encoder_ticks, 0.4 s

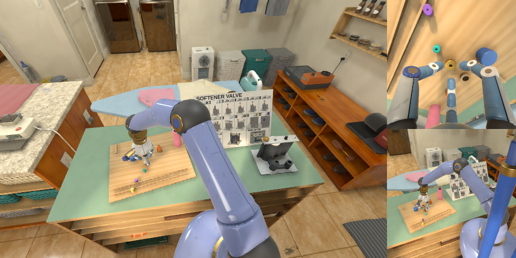R joints -19 51 22 83 -21 48 30, 522 315 45, 4 5 -100, 95 31 5, 37, tips 0 -27 146, 23 13 146, -23 13 146. Torso joints 574. Base. Camera 20 140 750, 69 -9 -72, -13 -99 0
1827,2623,2302,2988,1805,2590,2388,37,0,-27,146,23,13,146,-23,13,146,574,0,0,2048

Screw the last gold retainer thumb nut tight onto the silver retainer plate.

1805,2662,2290,2941,1801,2634,2391,37,0,-27,146,23,13,146,-23,13,146,574,0,0,2048
